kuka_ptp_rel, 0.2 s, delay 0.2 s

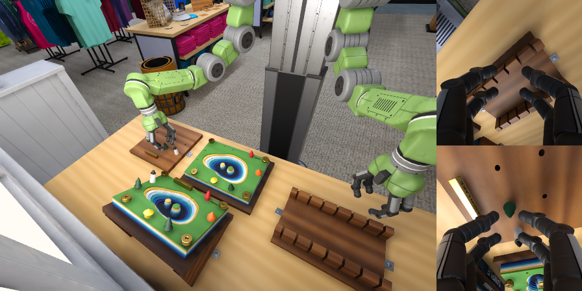R joints 20 3 50 50 143 131 -51, 536 -318 63, 5 17 -98, -97 25 0, 26, tips 19 -21 147, 18 21 147, -18 21 147, -18 -21 146. L joints 26 -6 64 56 116 153 -42, 475 390 131, 0 -1 -100, 67 74 0, 34, tips 18 25 147, 18 -25 147, -18 -24 146, -18 24 146. Torso joints 769. Base. Camera 873 235 622, -55 -44 -71, -54 83 -10

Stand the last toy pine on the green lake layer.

R: PTP_REL {A1 0.04, A2 0.31, A3 -1.16, A4 -0.03, A5 0.87, A6 -1.42, A7 0.70}
R: GRIP(17.2)
R: SET_thumb({thumb_x 0.0, thumb_y 5.9, thumb_z 0.0})
R: SET_index({index_x 0.0, index_y -5.7, index_z 0.0})
R: SET_middle({middle_x 0.0, middle_y -4.8, middle_z 0.1})
R: SET_ring({ring_x 0.0, ring_y 4.1, ring_z 0.0})
L: GRIP(33.2)
